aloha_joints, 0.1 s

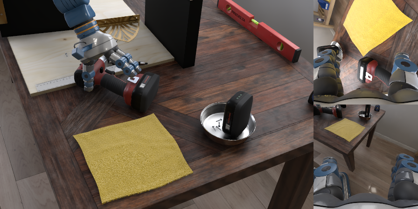R joints 2 21 -4 139 91 40 -77, 393 -34 947, 34 81 -49, 94 -33 10, 115, tips 0 -72 116, 15 70 117, -15 70 117. L joints 53 9 -16 118 46 46 -102, 287 493 910, 54 -22 -81, -84 -11 -53, 115, tips 0 72 116, 15 -71 117, -15 -71 117. Torso joints 108. Camera 642 -267 1546, -21 72 -66, 95 32 4
[0.920, 0.165, -0.274, 2.051, 0.798, 0.795, -1.775, 1.00, 0.000, 0.072, 0.116, 0.015, -0.071, 0.117, -0.015, -0.071, 0.117, 0.040, 0.361, -0.064, 2.430, 1.588, 0.692, -1.349, 1.00, 0.000, -0.072, 0.116, 0.015, 0.070, 0.117, -0.015, 0.070, 0.117, 0.108]

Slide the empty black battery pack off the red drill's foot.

[0.917, 0.171, -0.263, 2.033, 0.771, 0.756, -1.883, 1.00, 0.000, 0.072, 0.116, 0.015, -0.071, 0.117, -0.015, -0.071, 0.117, 0.041, 0.361, -0.065, 2.430, 1.588, 0.692, -1.349, 1.00, 0.000, -0.072, 0.116, 0.015, 0.070, 0.117, -0.015, 0.070, 0.117, 0.108]
